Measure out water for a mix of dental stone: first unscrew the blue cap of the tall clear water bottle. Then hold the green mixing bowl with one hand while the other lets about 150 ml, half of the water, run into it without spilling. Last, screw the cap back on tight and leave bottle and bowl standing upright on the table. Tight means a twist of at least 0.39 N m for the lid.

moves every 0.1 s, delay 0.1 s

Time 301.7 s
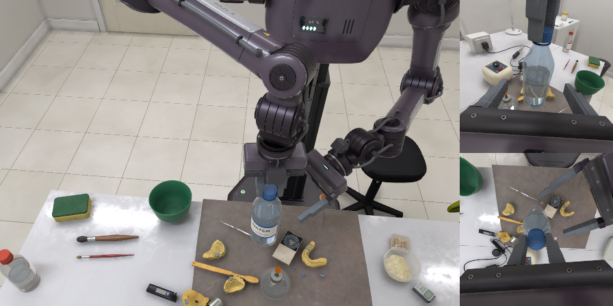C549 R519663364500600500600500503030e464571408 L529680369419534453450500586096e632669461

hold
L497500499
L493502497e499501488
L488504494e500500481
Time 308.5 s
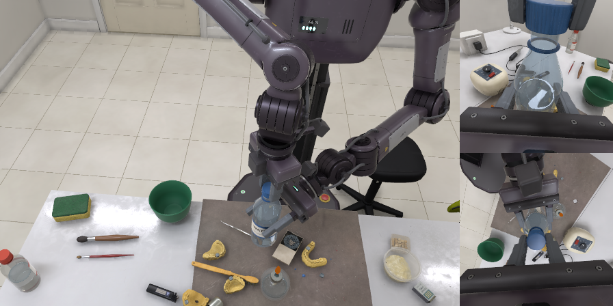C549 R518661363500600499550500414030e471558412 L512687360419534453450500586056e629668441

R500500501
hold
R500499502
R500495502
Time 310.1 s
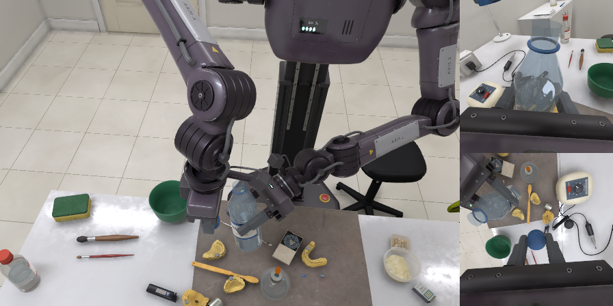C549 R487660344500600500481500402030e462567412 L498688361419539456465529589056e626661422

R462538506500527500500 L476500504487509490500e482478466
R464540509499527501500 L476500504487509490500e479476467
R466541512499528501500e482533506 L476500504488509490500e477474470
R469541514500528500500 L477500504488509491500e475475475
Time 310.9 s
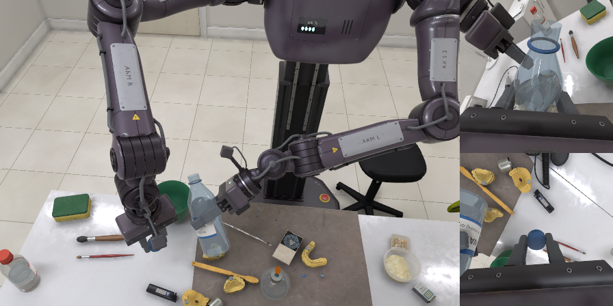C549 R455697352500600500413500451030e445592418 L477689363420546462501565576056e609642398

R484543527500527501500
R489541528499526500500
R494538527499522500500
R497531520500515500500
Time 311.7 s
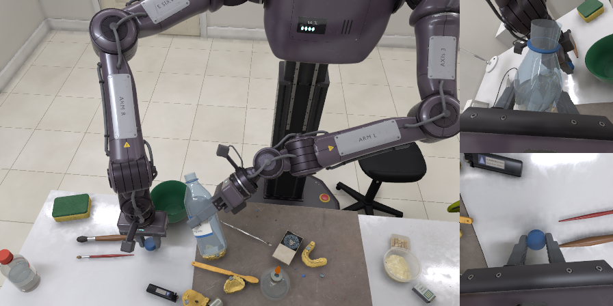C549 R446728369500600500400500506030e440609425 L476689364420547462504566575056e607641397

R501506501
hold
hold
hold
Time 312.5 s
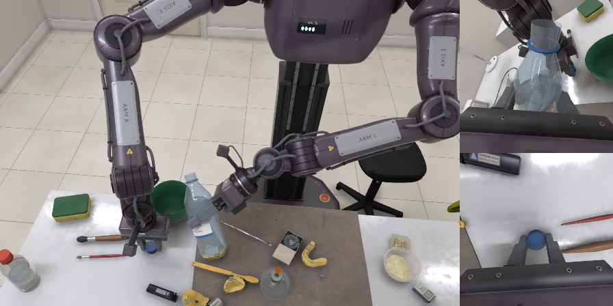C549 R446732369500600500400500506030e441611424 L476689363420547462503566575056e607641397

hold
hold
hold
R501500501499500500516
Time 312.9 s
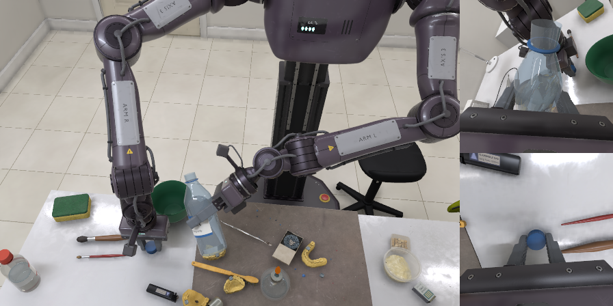C549 R446732369500600500400500506030e441611424 L476689363420547462503566575056e607641397

hold
hold
hold
hold
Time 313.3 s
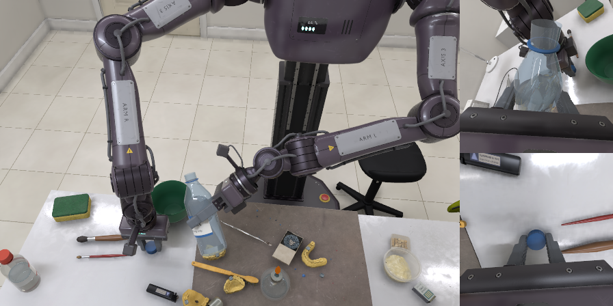C549 R446732369500600499400500506030e441611425 L476689363420547462503566575056e607641397

hold
R501496501
R501491501
R501483502499501500500
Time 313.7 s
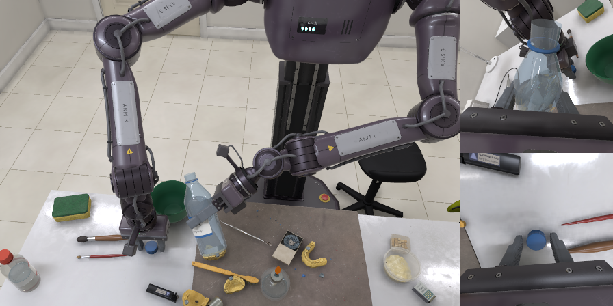C549 R446732369500600500400500506046e441611425 L476689363420547462503566575056e607641397

R501474502497501500500
R500466506492502500497
R500462513486504500500
R499463523482505499500
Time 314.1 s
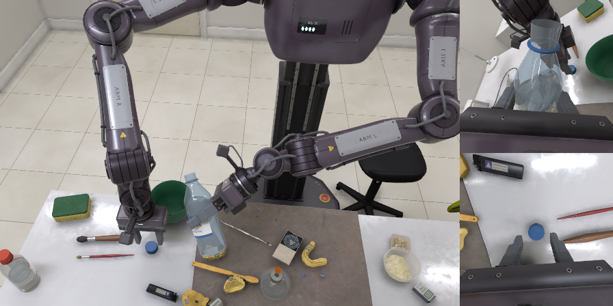C549 R446724369500600496400501507046e435605433 L476689363420547462503566575056e607641397

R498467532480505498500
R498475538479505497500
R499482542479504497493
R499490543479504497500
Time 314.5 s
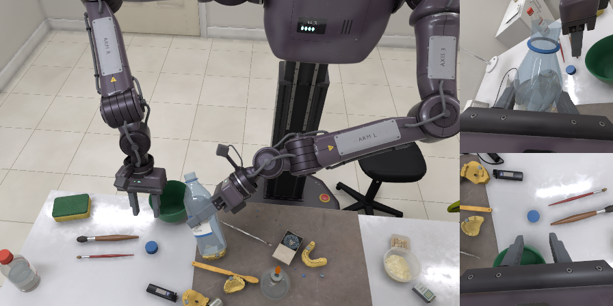C549 R445708382501594465401506514043e425600467 L476689364420547462504566575056e607641397

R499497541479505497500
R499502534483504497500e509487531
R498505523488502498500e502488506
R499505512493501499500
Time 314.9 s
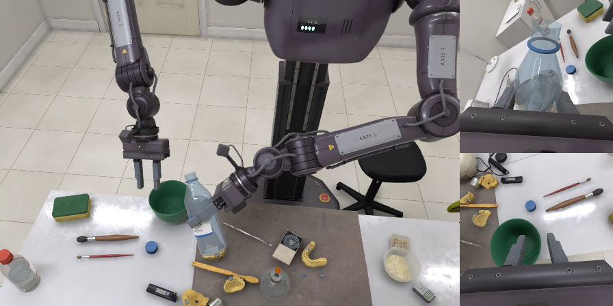C549 R445706400501580439403515518036e429595492 L476689364420547462503566575056e607641397

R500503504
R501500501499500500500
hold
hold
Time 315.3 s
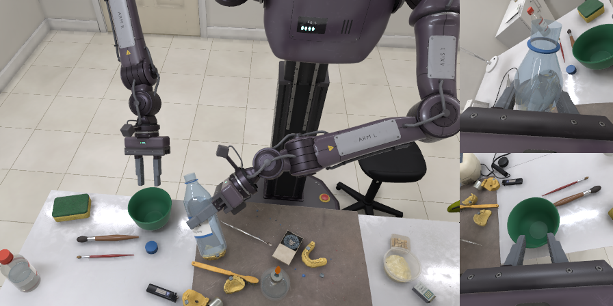C549 R444707402502576435403517517036e429594492 L476689363420547462504566575056e607641397

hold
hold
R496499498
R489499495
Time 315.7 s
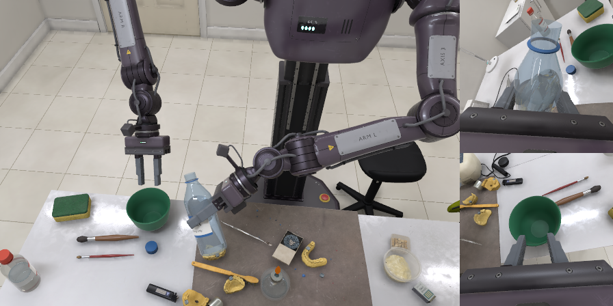C549 R444707403502576435403517518036e429594492 L476689364420547462503566575056e607641397

R480499492
R475500489
R476504487
R482508487
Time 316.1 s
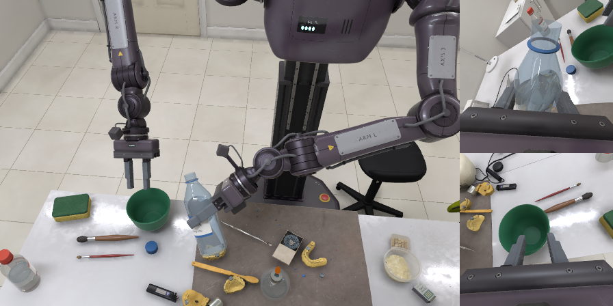C549 R436708399502576435403517517036e428595490 L476689364420547462503566575056e607641397

R491513488
R499517490
R502518491
R502517492
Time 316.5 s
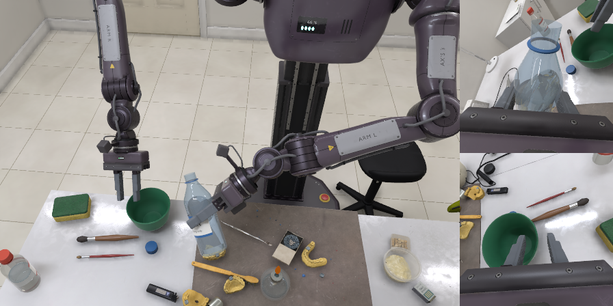C549 R431714393502576435403517517036e426598482 L476689363420547462503566575056e607641397

R502513494
R502508497
R501503499 L501498502
hold
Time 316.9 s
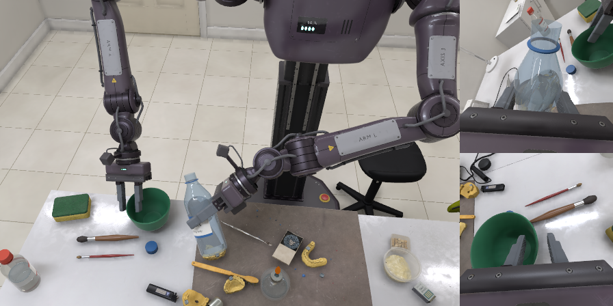C549 R431720390502576435403517517036e425602474 L476689363420547462503566575056e607641397

hold
R502498501500500500496
hold
R501499501499500500496
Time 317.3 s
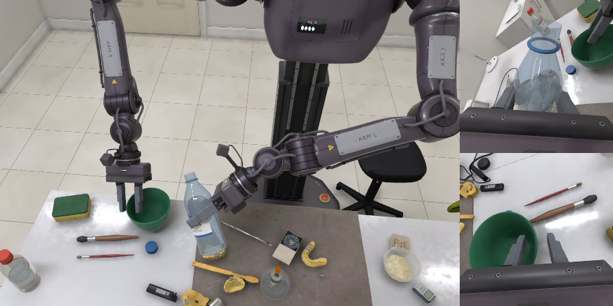C549 R431720390502576435403517517036e425602473 L476689364420547462503566575056e607641397

hold
R501499501500500500496
R501498501500500500496
hold
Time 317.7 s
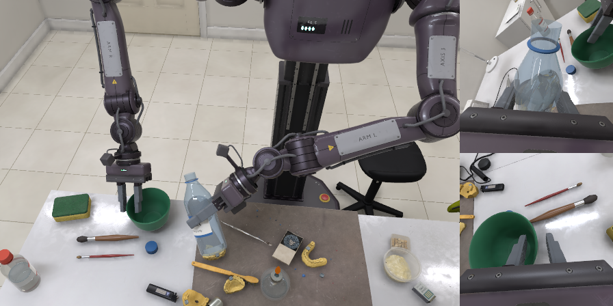C549 R431720390502575434403517517032e425602473 L476689364420547462503566575056e607641397

R501499501500500500496
R501499501500500500496
hold
R501499501500500501496
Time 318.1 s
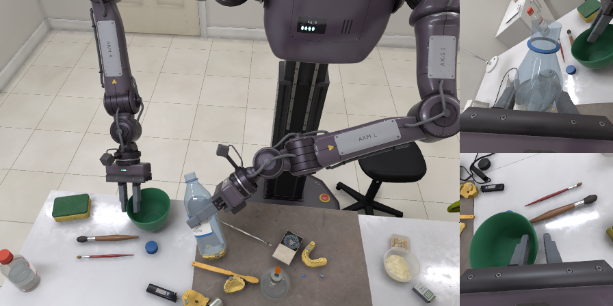C549 R431720390502575434403518517024e425602473 L476689364420547462503566575056e607641397

hold
R501498500500500500496
hold
R501499501500500500496
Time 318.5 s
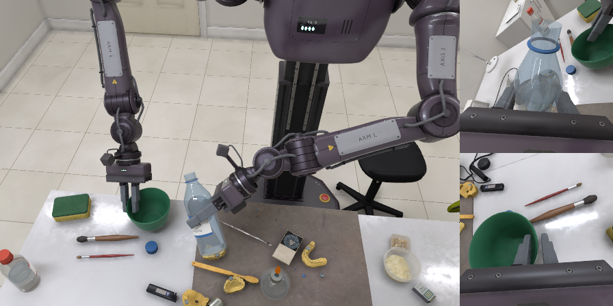C549 R431720390502575434403517517016e425602473 L476689364420547462503566575056e607641397

hold
R501499501500500500497
hold
R501499501500500500497
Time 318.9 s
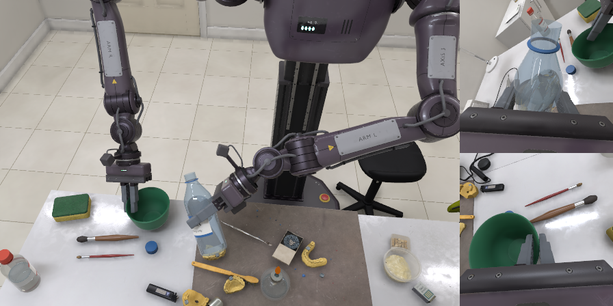C549 R431720390502576434403517517010e425602473 L476689364420547462503566575056e607641397

hold
hold
hold
R500497501
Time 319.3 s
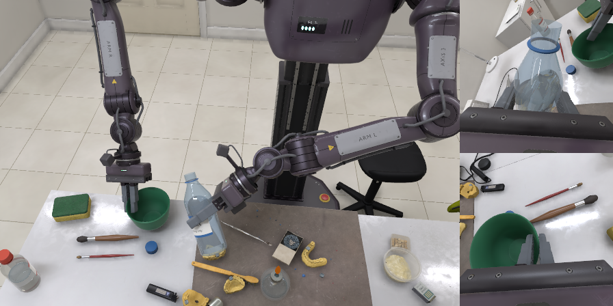C549 R431720390502576435403518517009e425602473 L476689364420547462503566575056e607641397

R501494501
R503487501
R504481501 L502498501499500500500e497494497
R506476501 L502498501498500499500e496491495
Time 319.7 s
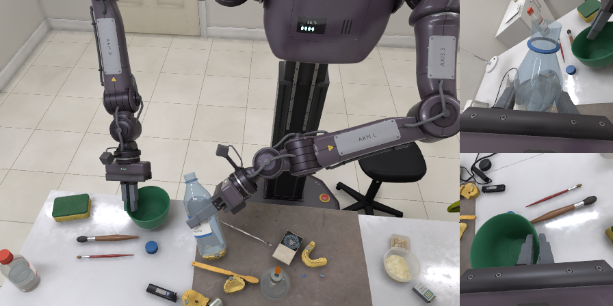C549 R432718390502576435403517518009e425601476 L476689364420547462504566575056e607641397

R510473502 L502498500497500499500e496492495
R515473502 L502499500496500499500e495492495
R519474502 L502498500496500498500e495491495
R524478503 L502499500495500498500
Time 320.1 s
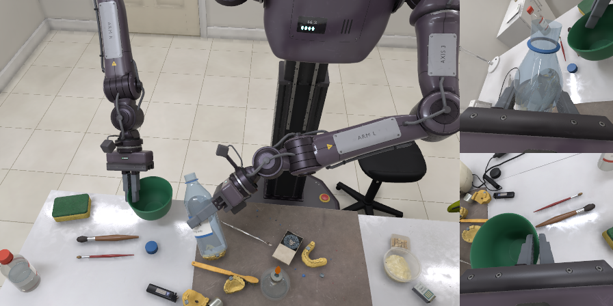C549 R435707390502576435403517518009e427597485 L476689363421546460504569572056e607637394

R528482503 L501499500495500498500e494492496
R530487503 L501499501495500498500
R530489503 L502498500495500498500e493490495
R527492504 L502500500496500498500
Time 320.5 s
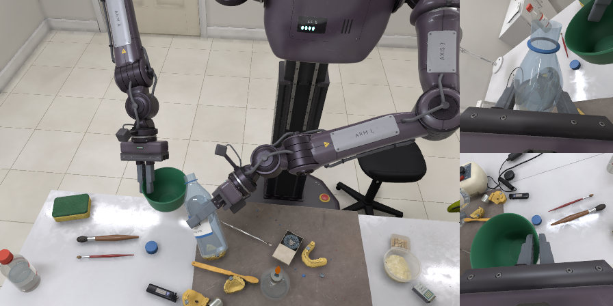C549 R447700391502576435403517517009e428595489 L476689363422546457507574567056e605634393

R523495503 L502498500497500498500e494491496
R517497502 L502499501498500499500e494491496
R511498502 Le494493497
L501499501499500500500
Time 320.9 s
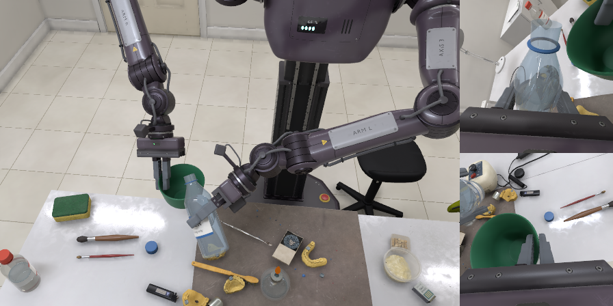C549 R456697392502576435403517518009e428595489 L477690362423546455508576564056e603630391

hold
hold
L502498501497500499500
L502498501495500497500e492491497
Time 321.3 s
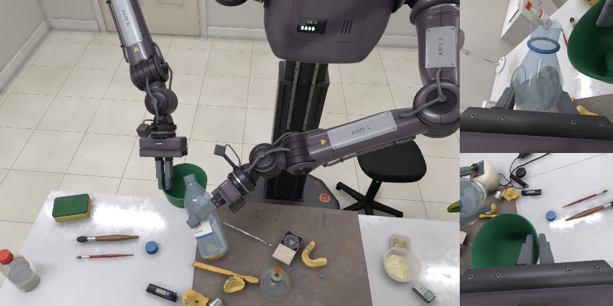C549 R457697392502576435403517518009e428595489 L477690363423546455509577563056e602629391

L501498501491500496500e486483495
R501499501 L501498500488500495500e483482496
L502497499486500494500e482483497
Re500500495 L503496498485500493500
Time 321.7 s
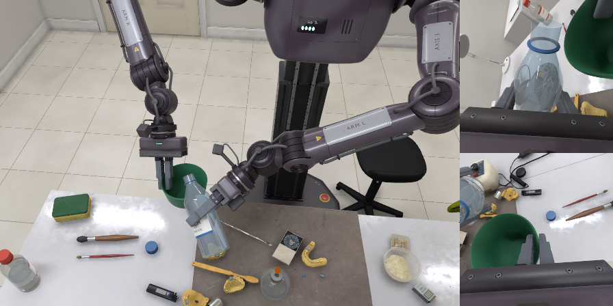C549 R457698392502576435403517518009e428595489 L477690362426544449513584553056e598623389

L503496498486500493500
L503496498488500495500
L502496499491500496500
L502496500494500497500
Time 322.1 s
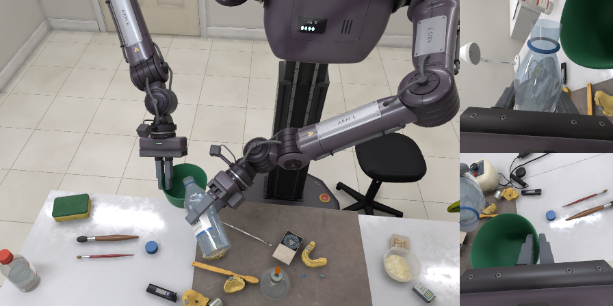C549 R457698392502576435403517518009e428594488 L477689361430539441521591535056e592618389

L502497501496500498500
L502497501496500499500
L501496501496500499500
L501496500496500498500
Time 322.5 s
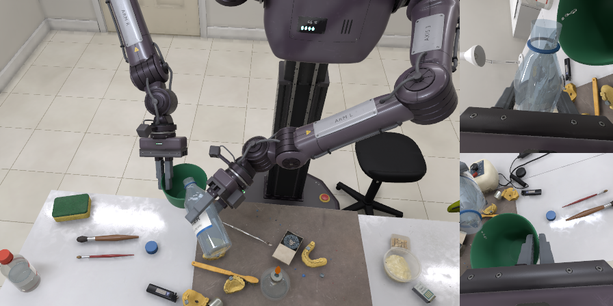C549 R457698392502576435403517517009e428594488 L478688361431537438525593528056e591617389

L502496500496500498500
L502496501496500498500
L501496502496500498500
L501497502496500499500
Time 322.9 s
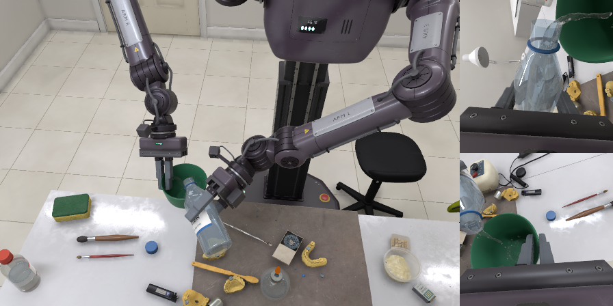C549 R457698392502576435403517517009e428594488 L478687360432536436527593523056e589616389

L502497501496500499500
L502496500496500498500
L501496501496500498500
L501496502496500499500
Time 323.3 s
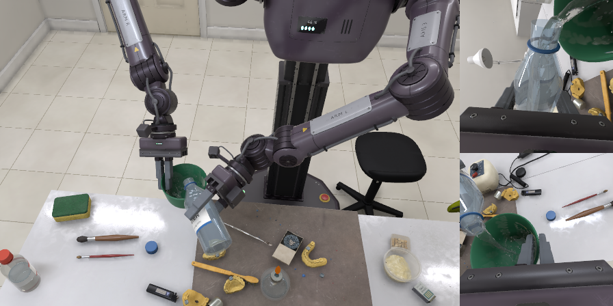C549 R457698392502576435403517518009e428594488 L478686360433534434530594518056e588615389

L501495501496500499500
L501495501497500498500e494494501
L501496501498500499500e493493501
L501497502498500499500e493496501
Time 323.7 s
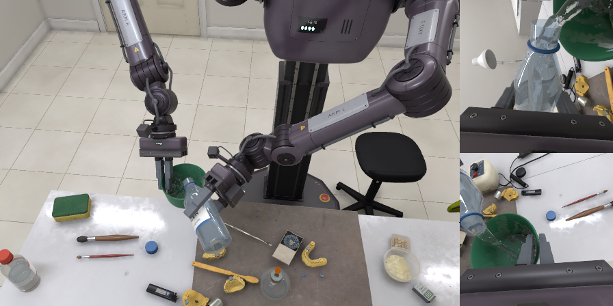C549 R457698392502576435403517517009e427594488 L478685360434532432532594513056e586613389

L502498501e496498501
L502498501
hold
hold
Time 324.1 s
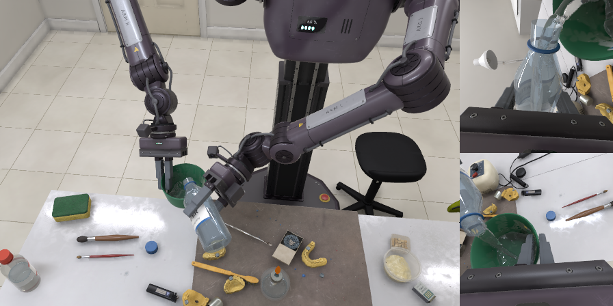C549 R457697392502576435403517517009e427594488 L478684360434531432533594511056e584611389

hold
hold
hold
hold
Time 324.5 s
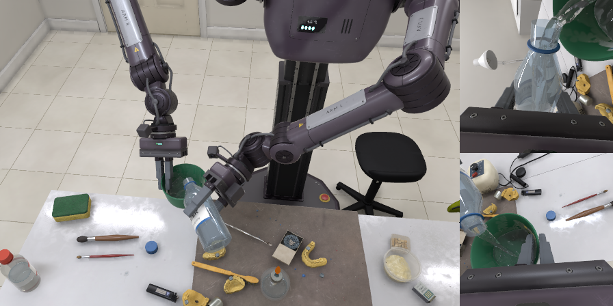C549 R457698392502576435403517517009e427594488 L478684360434531432533594511056e584611389

hold
hold
hold
hold
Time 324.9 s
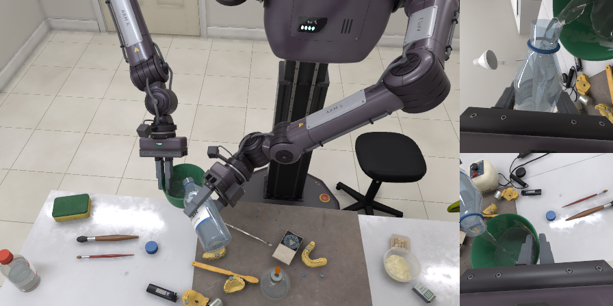C549 R457698392502576435403517518009e427594488 L478684360434531432533594511056e584611389

hold
hold
hold
hold
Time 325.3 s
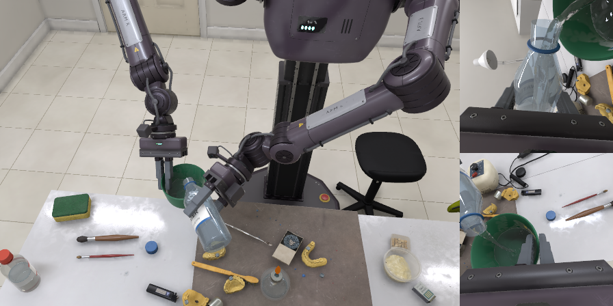C549 R457698392502576435403517518009e427594488 L478684360434531432533594511056e584611389

hold
hold
hold
hold
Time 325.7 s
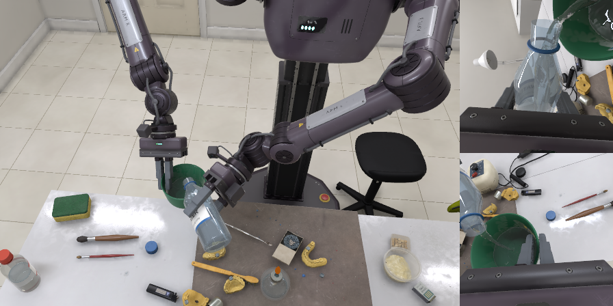C549 R457698392502576435403517518009e427594488 L478684360434531432533594511056e584611389

hold
hold
hold
hold
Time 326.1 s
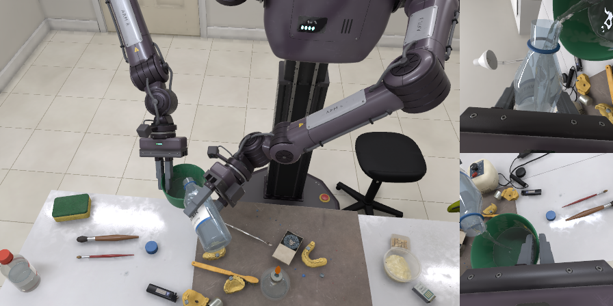C549 R457698392502576435403517517009e427594488 L478684360434531432533594511056e584611389

hold
hold
hold
L501499501500500501500
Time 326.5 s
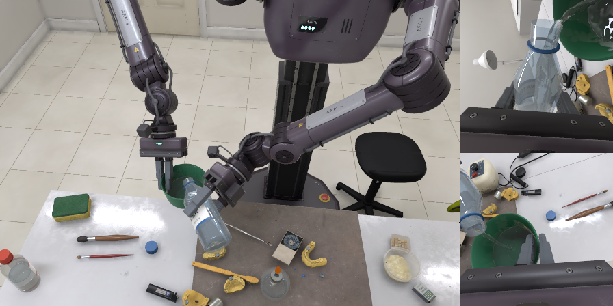C549 R457698392502576435403517517009e427594488 L478684360434531432533594511056e584611389

L501500501502500502500
L502503501505500503500
L502505501510500504500
L501506502513500506500
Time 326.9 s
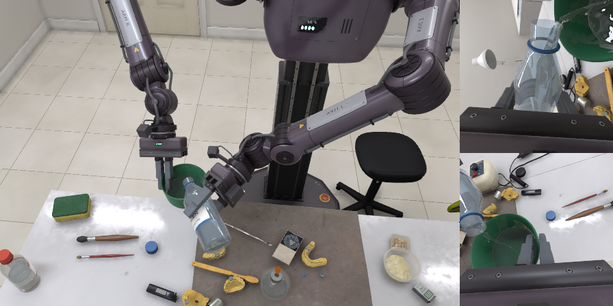C549 R457698392502576435403517517009e427594488 L478685360433532433530594515056e585611389

L501506503514500506500
L500506504515500507500
L500503504515500507500
L500502504514500507500
